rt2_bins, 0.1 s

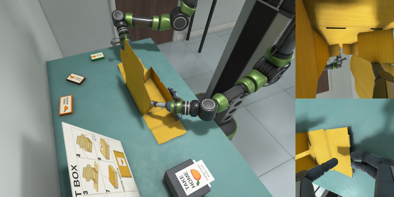R 522 -281 34, 2 37 -93, -2 -93 -37, 27, tips 0 -24 129, 12 20 130, -12 20 130. L 493 64 64, 25 -90 -34, 96 20 17, 126, tips 0 74 146, 12 -74 146, -12 -73 146. Base. Camera 771 520 714, -27 -56 -78, -91 41 2

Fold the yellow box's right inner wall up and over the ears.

0 128 128 126 129 128 128 196 128 128 128 128 128 128 128 128 128 128 128 128 128 128 128 21 128 128 128 128 128 128 128 128 128 128 128 128
